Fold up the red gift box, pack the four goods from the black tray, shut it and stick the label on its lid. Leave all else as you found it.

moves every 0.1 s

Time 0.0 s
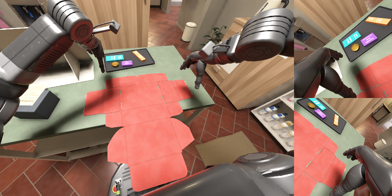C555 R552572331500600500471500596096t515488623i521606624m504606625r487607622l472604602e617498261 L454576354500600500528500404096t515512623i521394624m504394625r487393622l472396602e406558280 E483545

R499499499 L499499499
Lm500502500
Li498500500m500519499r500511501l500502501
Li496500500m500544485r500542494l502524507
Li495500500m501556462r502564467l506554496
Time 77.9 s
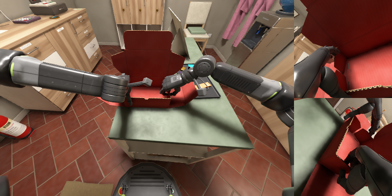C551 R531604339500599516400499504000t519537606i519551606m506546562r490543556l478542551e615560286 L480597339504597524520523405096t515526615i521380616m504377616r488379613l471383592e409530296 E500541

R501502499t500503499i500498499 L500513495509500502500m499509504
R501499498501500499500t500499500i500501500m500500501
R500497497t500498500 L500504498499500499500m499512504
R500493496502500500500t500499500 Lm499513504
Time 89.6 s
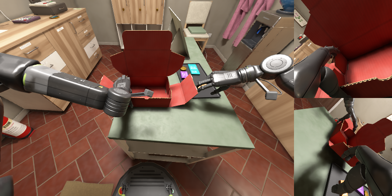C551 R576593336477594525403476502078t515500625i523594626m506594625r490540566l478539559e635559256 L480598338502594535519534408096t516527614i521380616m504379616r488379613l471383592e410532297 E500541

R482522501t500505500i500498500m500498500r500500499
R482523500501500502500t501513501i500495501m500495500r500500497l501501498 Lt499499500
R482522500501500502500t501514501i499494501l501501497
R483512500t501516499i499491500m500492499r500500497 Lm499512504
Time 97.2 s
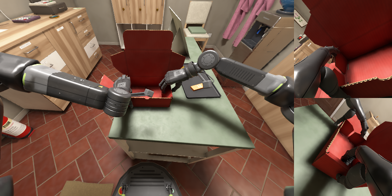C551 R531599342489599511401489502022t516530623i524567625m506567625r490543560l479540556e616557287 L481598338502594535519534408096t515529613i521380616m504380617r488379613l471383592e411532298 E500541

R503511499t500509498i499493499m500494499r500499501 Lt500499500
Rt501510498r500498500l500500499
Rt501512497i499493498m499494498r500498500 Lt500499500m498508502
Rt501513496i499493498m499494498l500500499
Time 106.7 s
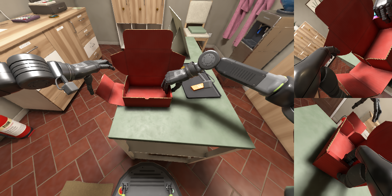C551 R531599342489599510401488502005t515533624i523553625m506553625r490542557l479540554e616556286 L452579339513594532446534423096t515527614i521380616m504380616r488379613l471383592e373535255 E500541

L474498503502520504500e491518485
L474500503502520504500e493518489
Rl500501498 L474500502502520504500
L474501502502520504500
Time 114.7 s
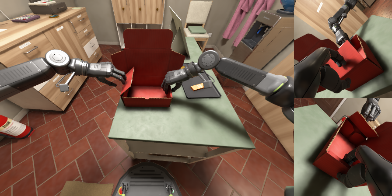C551 R531599342489599510401489502005t515534623i524553625m506553625r490543556l478541551e616556286 L469585342544587523411545501039t516478623i523425625m506422624r490460563l479460557e380551272 E500541

L515505499500500491500i501495501m500499501e503522503
L514508499500500493500r500500501e503521503
L513508499500500500500e505509507
L512507499500500508500i500498500
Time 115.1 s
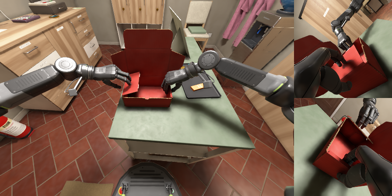C551 R531599342489599510401489502005t515534623i524553625m506553625r490543556l478541551e616556286 L475588342551583523415552501050t515485625i524421626m506421625r490460566l478460560e381558274 E500541

L512505500501500512500
L511505500501500512500
L507503499500500508500
L502501499500500504500i500501500
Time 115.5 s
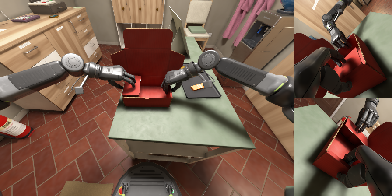C551 R531599342489599510401488502005t515534623i524553625m506553626r490543556l478541551e616556286 L478590342539589523408540502050t515485625i524419626m506421625r490460566l478460560e384553278 E500541

hold
Li500502500
Li500503499
L500502500499500499500
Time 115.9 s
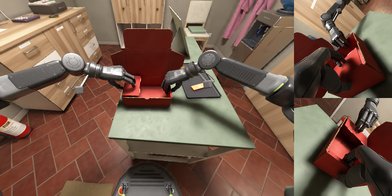C551 R531599342489599510401488502005t515534623i524553625m506553625r490543556l478541551e616556286 L478590342538589523408539502051t515486625i524419626m506421625r490460566l478460560e384553278 E500541

Rm499493496 L500507501496502496500
L500511502494503494500i500502500
L500513502493504493500
L500513503493503493500
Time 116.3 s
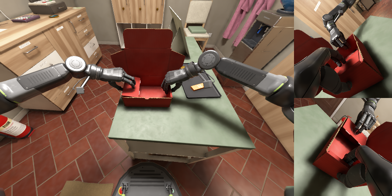C551 R531599342489599510401489502005t515534623i524553625m506553625r490543556l478541551e616556286 L478593342545588516411545502050t515486625i524421625m506421625r490460566l478460560e385558279 E500541

L499513503493503493500
L499513502495503495500e507522503
L500515501i500502501e506523501
L500516500e504518500
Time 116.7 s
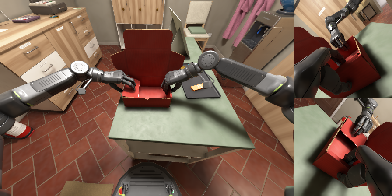C551 R531600342489599510401489502005t515534623i524553625m506553625r490543556l478541551e616556286 L478597343552585508415552502050t515486625i524421625m506421625r490459565l478460560e387566281 E500541

L501519500499500503500
L501520500498500506500t500499500i500502500r500502503
L502519500497500509500
L503519499497500511500r500503505
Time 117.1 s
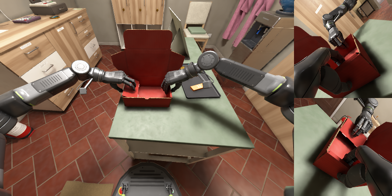C551 R531600343489599510401488502005t514534623i523553625m506553625r490543556l478541551e616557287 L478598344547588511412547503049t515485625i524422626m506421625r490458562l478460560e388565282 E500541

L504518499497500512500r500503506
L505517499497500513500r500503507
L505515499496500514500i500501499r500503508
L505514499496500511500r500502510
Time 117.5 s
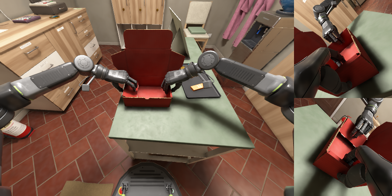C551 R531600343489599510401489502005t515534623i523553625m506553625r490543556l478541551e616557287 L478599344531594511405531502048t515485625i524422626m506421625r490461559l478461560e390559285 E500541

Lr500501512
L503513498497501502500r500499512
Lr500499512
L501510498497501498500t500495500m500505500r500498508
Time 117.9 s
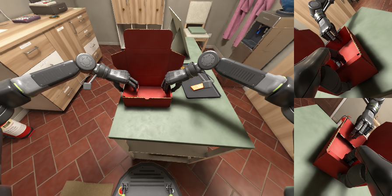C551 R531600343489599510401489502005t515534623i523553625m506553625r490543556l478541551e616557287 L479599344527596511404527502049t515485625i524422625m506421625r490462561l478460560e390558286 E500541

L499505498496501492500i500500501r500498506
L497501499497501490500t500495500m500505500
L496501499497501492500t500501500m500505500r500499503
L496501500498501498500t501492499i499504499m500503499r500500501l501500499
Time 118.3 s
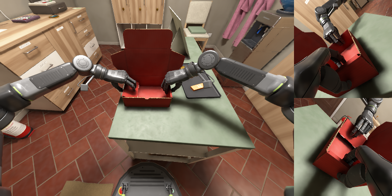C551 R531600342489599510401488502005t515534623i523553625m506553625r490543556l478541551e616556286 L478598343537593509407537502044t515483625i524422626m506426626r490460564l478460560e389561283 E500541

L497502500499500505500r500500499l501500498e502492503
L498502500499500510500t501491499i500504500m500503499
L499501499499500511500i500503500m500504499l500500498
L498501499499500512500t500495499m500505499
